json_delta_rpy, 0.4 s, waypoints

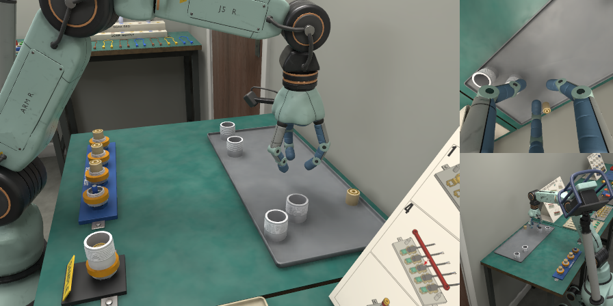R 526 -105 94, 3 1 -100, 92 39 3, 39, tips 0 -28 147, 23 14 147, -23 14 147. Base. Camera 237 -691 444, 23 86 -46, 97 -26 0

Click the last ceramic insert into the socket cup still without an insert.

{"arm": {"position": {"x": 113.3, "y": -44.0, "z": -28.3}, "rotation": {"roll": 0.9, "pitch": -1.5, "yaw": -19.5}, "thumb": {"thumb_x": 0.0, "thumb_y": -0.1, "thumb_z": 0.0}, "index": {"index_x": -0.1, "index_y": 0.0, "index_z": 0.1}, "middle": {"middle_x": -0.5, "middle_y": 0.6, "middle_z": -0.8}}, "base": {"forward": -0.1, "left": 0.1, "turn_left": 0.0}}
